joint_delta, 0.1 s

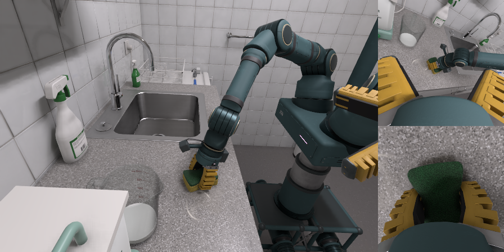R joints -36 78 5 67 137 -38 47, 569 264 927, 27 12 -96, 39 -92 0, 47. L joints 52 -1 -9 121 70 67 72, 392 457 1232, 84 -42 -35, -27 -87 40, 87. Torso joints 192. Camera 613 709 1376, -1 -86 -52, -100 -2 4

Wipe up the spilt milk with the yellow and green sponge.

R499532513438505468482496 L500501500498500500501501
